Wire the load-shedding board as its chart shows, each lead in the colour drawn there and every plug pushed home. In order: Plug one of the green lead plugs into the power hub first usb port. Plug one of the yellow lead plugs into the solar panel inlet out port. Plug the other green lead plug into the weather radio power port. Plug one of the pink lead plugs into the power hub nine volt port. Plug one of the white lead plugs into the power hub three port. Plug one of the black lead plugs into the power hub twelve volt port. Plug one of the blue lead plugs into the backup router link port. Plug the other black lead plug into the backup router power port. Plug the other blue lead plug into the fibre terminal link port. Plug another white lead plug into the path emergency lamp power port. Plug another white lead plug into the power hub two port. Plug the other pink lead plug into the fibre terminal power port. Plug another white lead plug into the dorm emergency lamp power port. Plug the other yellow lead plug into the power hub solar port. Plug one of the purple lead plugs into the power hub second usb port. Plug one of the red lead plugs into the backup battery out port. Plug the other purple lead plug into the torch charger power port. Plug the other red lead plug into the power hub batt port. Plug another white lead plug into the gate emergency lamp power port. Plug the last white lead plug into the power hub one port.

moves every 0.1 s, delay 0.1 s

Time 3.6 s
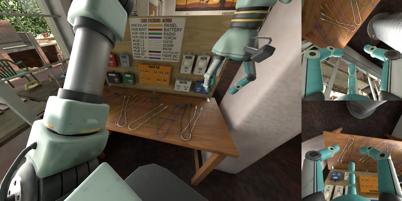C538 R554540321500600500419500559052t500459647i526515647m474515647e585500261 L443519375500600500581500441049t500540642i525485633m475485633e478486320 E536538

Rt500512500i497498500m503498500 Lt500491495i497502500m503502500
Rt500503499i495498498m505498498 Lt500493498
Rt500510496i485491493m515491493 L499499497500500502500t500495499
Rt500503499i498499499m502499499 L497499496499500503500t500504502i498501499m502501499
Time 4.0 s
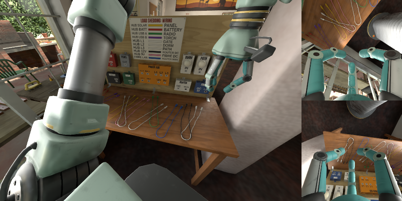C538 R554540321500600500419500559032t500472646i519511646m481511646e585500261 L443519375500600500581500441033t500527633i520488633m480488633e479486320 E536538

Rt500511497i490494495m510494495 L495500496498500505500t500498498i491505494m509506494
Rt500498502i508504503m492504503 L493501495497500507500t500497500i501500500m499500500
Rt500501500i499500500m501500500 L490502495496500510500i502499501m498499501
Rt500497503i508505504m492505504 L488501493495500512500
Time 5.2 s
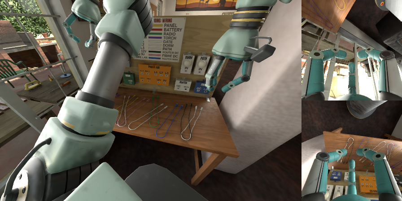C538 R554540321500600500419500559030t500477646i520511647m480511647e585500261 L429517368453586480573525437029t500523633i519489632m480489632e491497326 E536538

L488479486484502527500
L490476487482502527500
L494473488480503526500e520534514
L496472490478503525500e518537515
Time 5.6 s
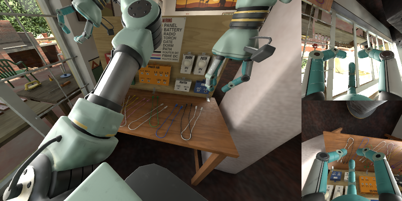C538 R554540321500600500419500559030t500477646i520511647m480511647e585500261 L424509364429562467562534429029t500523633i520489632m480489632e498506330 E536538

L498473491476503524500e517540516
L499476494474503522500e514542516
L499480496472502519500e511544516
L497484498469502516500e507546517
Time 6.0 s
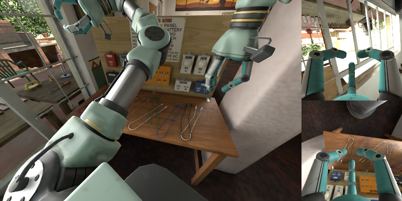C538 R554540321500600500419500559030t500477646i520511647m480511647e585500261 L422500362415529457551527418029t500523633i520489632m480489632e503519334 E536538

L493489500467501512500e502549518
L488496501465501508500e497552520
L482501501464500505500e492554520
L476504500463499502500e487555519
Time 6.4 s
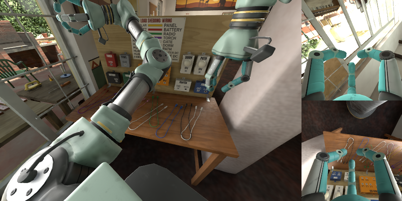C538 R553540321500600500419500559030t500477646i520511647m480511647e585500261 L419496362412499453547499412029t500523633i520489632m480489632e503536341 E536538

L472504498462497501500e480557519
L470502496462496500500e475558518
L471499494463496501500e470560515
L476494493463496503500e468558512
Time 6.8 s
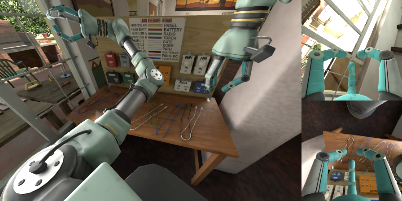C538 R553540321500600500419500559030t500477646i520511647m480511647e585500260 L411497362413480455549466420029t500523633i520489632m480489632e498550345 E536538

L483487492463495507500e466558508
L493480493463493511500e464557504
L505473493463492515500e458558501
L520467494464490521500e453556498
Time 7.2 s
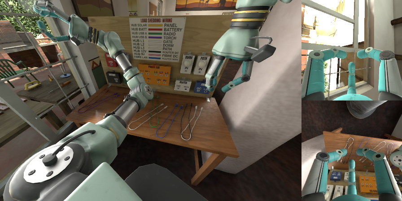C538 R554540321500600500419500559030t500477646i520511647m480511647e586500260 L405492361419453465559437449029t500523633i520489632m480489632e484575349 E536538

L539463496465488527500e447555494
L560463498469486534500e440550491
L583467500476485540500e432544488
L600479503484488545500e425533487
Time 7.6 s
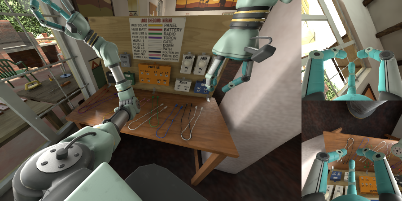C538 R554540321500600500419500559030t500477646i520511647m480511647e586500260 L420479361444419481583447484029t500523633i520489632m481489632e465592346 E536538

L607495507492494546500e421522486
L605514510498502545500e421509486
L599530512501508543500e423496486
L589543513502513542500
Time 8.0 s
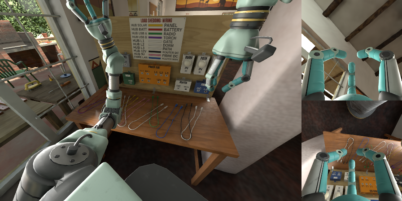C538 R554539321500600500419500559030t500477646i520511647m480511647e586500260 L452477363488402488599488494029t500523633i520489632m481489632e446597343 E536538

L576551515500515541500
L558549517496514538500e435464488
L537537520492508534500e440454489
L516515525489500527500e444445488
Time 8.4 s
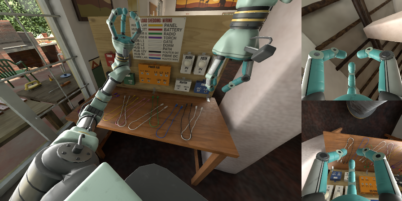C538 R554540321500600500419500559030t500477646i520511647m480511647e586500260 L483495370537408487589539476029t500523633i520489632m481489632e417587337 E536538

L496491529487490519500e450439487
L482472529488483513500e457440485
L473462527488479509500e463447482
L467459523489477508500e468453480
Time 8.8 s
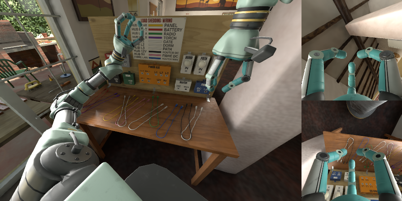C538 R554540321500600500419500559030t500477646i520511647m480511647e586500260 L484494379556417502581554477029t500523633i520489632m481489632e404572334 E536538

L464460519489477507500e470458478
L463463515490477508500e473464475
L462467510490478509500e475468473
L462472506490479511500e476473472
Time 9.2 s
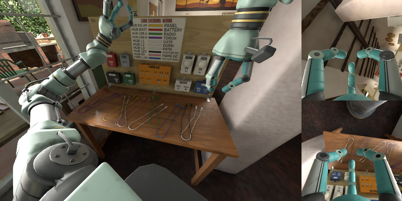C538 R554540321500600500419500559030t500477646i520511647m480511647e586500260 L473482388559424528580559492029t500523633i520489632m481489632e393556326 E536538

Re497502502 L464479502489481513500e480481474
L470486499489484514500e483488478
L477493497489489515500e488495485
L485500496488494515500e493501492
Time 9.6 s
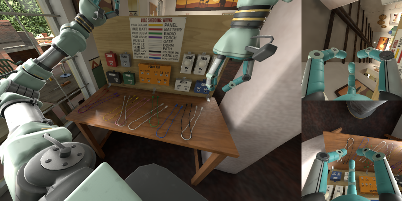C538 R554539321500600500419500559030t500477646i520511647m480511647e586500261 L459474391561440552570572502029t500523633i520489632m481489632e385547315 E536538

L492506496488498514500e498503498
L497509496487502514500e501505503
L500513496486504513500e503505506
L502515496485505512500e506505509
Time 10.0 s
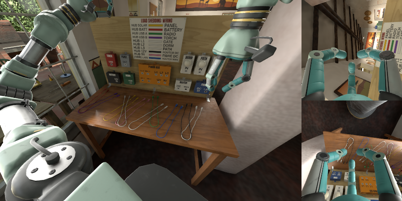C538 R554540321500600499419500559030t500477646i520511647m480511647e586500261 L456477391566456561558581494029t500523633i520489632m481489632e384548314 E536538

L503517494485506512500e506503510
L504519494485507512500e508502511
L505520493485508513500
L507522493486508514500
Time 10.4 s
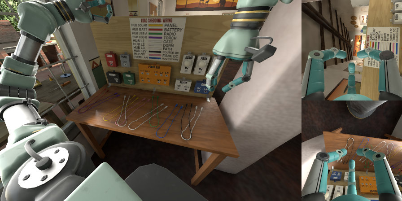C538 R554540321500600500419500559030t500477646i520511647m480511647e586500261 L457484390577480561544586473029t500523633i520489632m481489632e386549317 E536538

L510524493488509516500
L517528495491510519500e517498519
L526533498495512523500e521494523
L541542503501515530500e529491529
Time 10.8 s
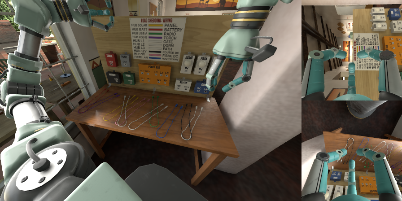C538 R554540321500600500419500559030t500477646i520511647m480511647e586500261 L462494389584504554523588458029t500523633i520489632m481489632e391549323 E536538

L558552508508520537500e538487535
L571558510514525540500e547486540
L575558509518528539500e552486539
L572556506520529535500e550486534
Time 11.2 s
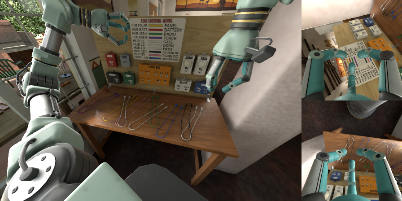C538 R554540321500600500419500559030t500477646i520511647m480511647e586500261 L478511391587532537482591464029t500523633i520489632m481489632e401546332 E536538

L567554502520529531500e550489530
L561551498519529528500e547490525
L556550495518530526500e547492522
L552548493518530524500e546492519
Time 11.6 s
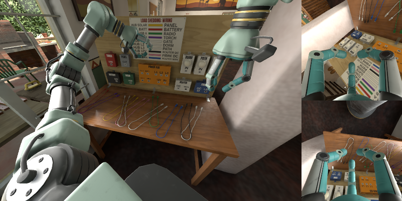C538 R554540321500600499419500559030t500477646i520511647m480511647e586500260 L504533392577561517437578503029t500523633i520489632m481489632e421541344 E536538

L548547491517530523500e546493517
L543545490516530521500e544494514
L539542489515530520500e544494512
L535540488514530519500e542495509
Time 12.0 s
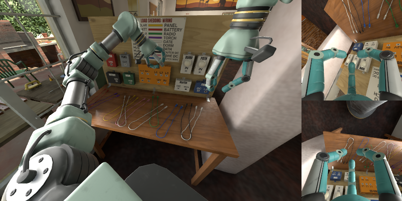C538 R554540321500600500419500559030t500477646i520511647m480511647e586500260 L519551389562578505428555542029t500523633i520489632m481489632e435538349 E536538

L531537487513530518500e542496508
L527535487511529517500e541496506
L524532487510528516500e540497505
L521530488510527515500e537496503
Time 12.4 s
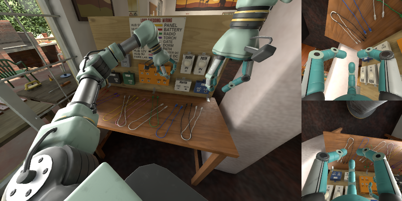C538 R554540321500600500419500559030t500477646i520511647m480511647e586500260 L528563386547588499437534569029t500523633i520489632m481489632e445537351 E536538

L519527488509526514500e536496502
L516525489508525513500e534498501
L514522489507523512500e531498500
L512520490506522511500e530500500
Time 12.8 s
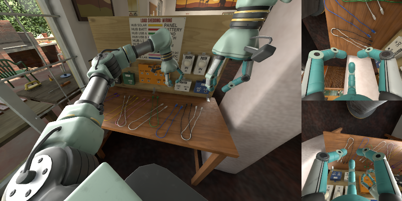C538 R554540321500600500419500559030t500477646i520511647m480511647e585500260 L535574382528596496461515591029t500523633i520489632m481489632e459535352 E536538

L511518490505520511500e529500499
L509516491505519510500e528499499
L508514492504518509500e525500498
L507512493504516508500e523500498
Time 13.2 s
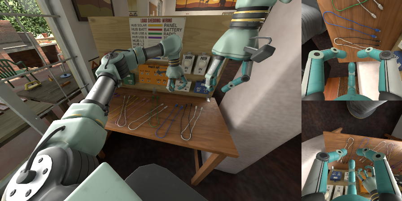C538 R553540321500600500419500559030t500477646i520511647m480511647e585500260 L538581379515599497483506598029t500523633i520489632m481489632e467535351 E536538

L506511493503514508500e523501498
L505509494503513507500e520501498
L504507495502511506500e518502498
L503505495502509505500e515501498
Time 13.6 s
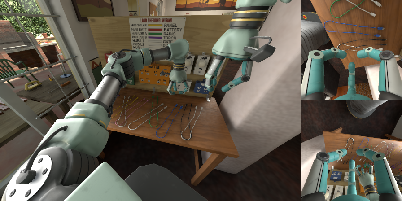C538 R553540321500600500419500559030t500477646i520511647m480511647e585500260 L540586378506600499500501600029t500523633i520489632m481489632e472534351 E536538

L502504496501508504500e513501498
L502503496501506503500e511501498
L502502497501505502500
hold
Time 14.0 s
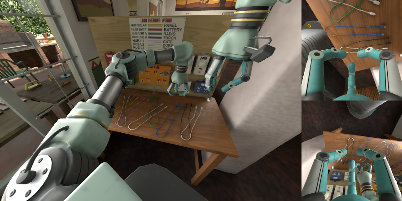C538 R553540321500600500419500559030t500477646i520511647m480511647e585500260 L541587377501600499508500600029t500523633i520489632m481489632e475534350 E536538

L500499498
hold
hold
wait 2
R500500498500499500500
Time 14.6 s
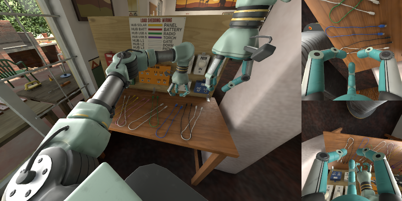C538 R553539321500600500419500559030t500477646i520511647m480511647e585500260 L541588377500600500510500599029t500523633i520489632m481489632e475534350 E536538

R501501499501497501500
R501503501502494502500
R502505502502491503500
R502508504503487503500e508507502
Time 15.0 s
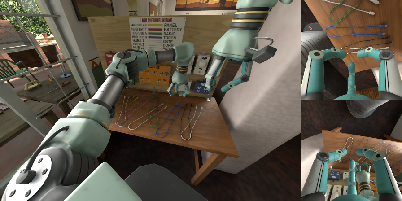C538 R554540322498600501416498554030t500477646i520511647m480511647e586501261 L541588377500600500510500599029t500523633i520489632m481489632e475534350 E536538

R502511505504483504500e510508501
R501513507506479505500e512510501
R501515508507476507500e515514501
R500516509508473508500e517517501
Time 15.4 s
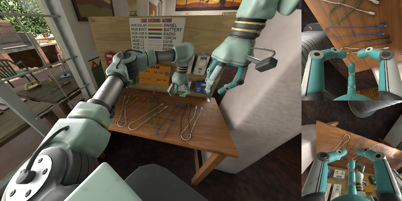C538 R554545324493600505407492537030t500477646i520511647m480511647e589503260 L541588377500600500510500599029t500523633i520489632m481489632e475534350 E536538

R499518510510470508500e519519501
R497518511513468509500e521521500
R495519512515467510500e522523499
R493519512518466511500e524525497
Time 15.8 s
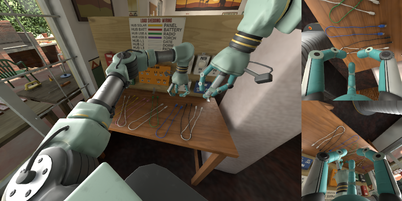C538 R553552329478597513403478495030t500477646i520511647m480511647e597510260 L541588377500600500510500599029t500523633i520489632m481489632e475534350 E536538

R491518511521465512500e525527496
R490517511524465512500e526529494
R489515510527466513500e526532494
R488512510530468513500e526533493
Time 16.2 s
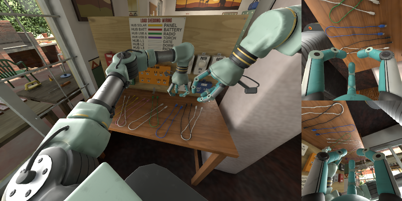C538 R549558334457587524418473450030t500477646i520511647m480511647e606519258 L541588377500600500510500599029t500523633i520489632m481489632e475534350 E536538

R489509509533470513500e526535491
R490505508536473512500e526536489
R492502507538477511500e525537487
R495498506541481510500e525540485
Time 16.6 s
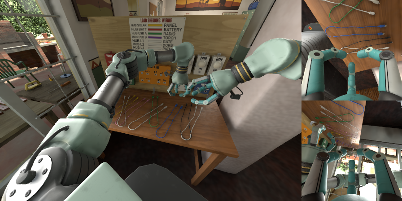C538 R545560338437569535441487421030t500477646i520511647m480512647e613527255 L541588377500600500510500599029t500523633i520489632m481489632e475534350 E536538

R500496506542486509500e523539484
R505494505543491508500e522540482
R511493505543496506500e521539479
R516493504543501504500e520541477
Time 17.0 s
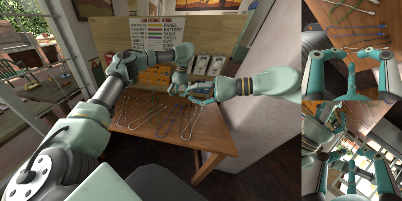C538 R545558341424536554454529416030t500477646i520512647m480512647e623542247 L541588377500600500510500599029t500523633i520489632m481489632e475534350 E536538

R523493503542507501500e518540476
R529495502539512498500e516540476
R535497500536517496500e514540474
R539501498533520493500
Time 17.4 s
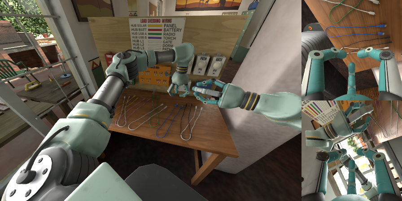C538 R553556343429510570448560439030t500477646i520512647m480512647e627552241 L541588377500600500510500599029t500523633i520489632m481489632e475534350 E536538

R543504495529523491500e510536473
R546508493525526488500e509532472
R548513490520528486500e507532472
R549517487516529483500e506531471
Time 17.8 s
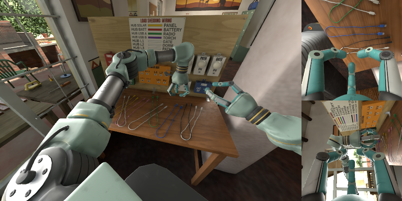C538 R571558342455489588446582482030t500477646i520512647m480512647e632565228 L541588377500600500510500599029t500523633i520489632m481489632e475534350 E536538

R549519485512529482500e505526472
R548522482508528481500e504523472
R546524480504527480500e502520475
R543525478501526480500e501519476
